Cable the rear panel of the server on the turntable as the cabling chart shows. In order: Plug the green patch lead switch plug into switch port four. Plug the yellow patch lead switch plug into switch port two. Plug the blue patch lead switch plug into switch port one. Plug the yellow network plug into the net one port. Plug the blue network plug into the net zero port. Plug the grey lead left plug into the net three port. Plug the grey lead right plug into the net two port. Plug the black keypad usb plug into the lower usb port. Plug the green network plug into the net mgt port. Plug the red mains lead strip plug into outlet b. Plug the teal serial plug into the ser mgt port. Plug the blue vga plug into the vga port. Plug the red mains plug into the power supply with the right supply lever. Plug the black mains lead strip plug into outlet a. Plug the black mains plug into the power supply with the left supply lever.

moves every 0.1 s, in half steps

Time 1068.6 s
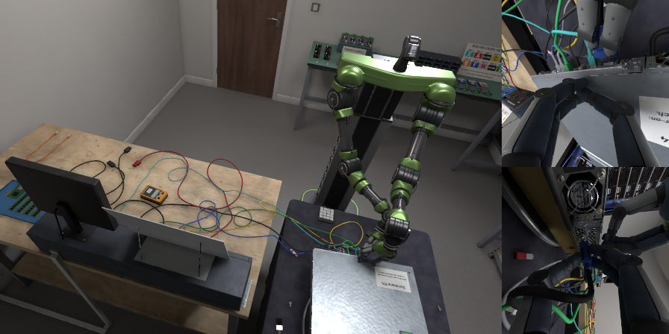C545 R658798418430505428496400497007t500489644i512513647m488513646e662771536 L648787405446584506569548446000t500497639i512496644m488499644e707738488

R500498500 Lt500497497i500507497m500507497
R500496498 Lt500502501i500502500m500502500
Lt500507503i500497502m500496502
R500498498 L500502502t500508503i500496502m500495502
Lm500496502
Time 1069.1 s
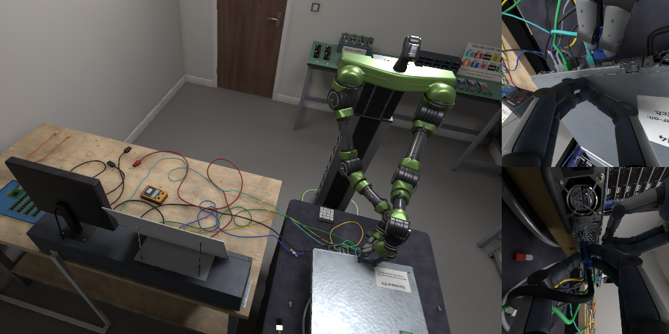C545 R658798417430505428496400497007t500489644i512513647m488513646e662770536 L648787405446584506569548446000t500502640i512494645m488497646e707738488

hold
hold
R498498502 Lt500493497i500506498m500506497
Lt500482490i500515493m500516491
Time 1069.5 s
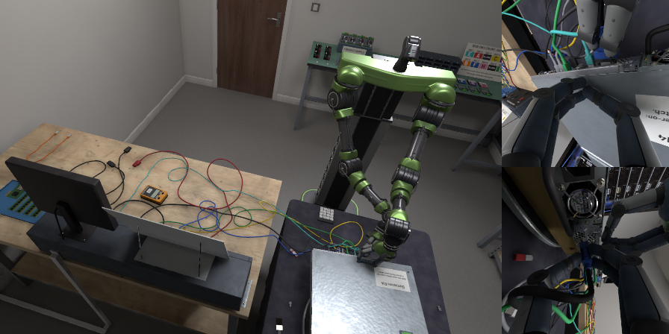C545 R658798417430505428496400497007t500489644i512513647m488513646e662770536 L648787405446584506569548446000t500503640i512494646m488496646e707738488

Lt500475485i500521489m500522487
Lt500479487
Lt500483489i500519489
Lt500484490
R500498502 Lt500484490m500519489
Lt500483490
Lt500487492i500515492m500516491
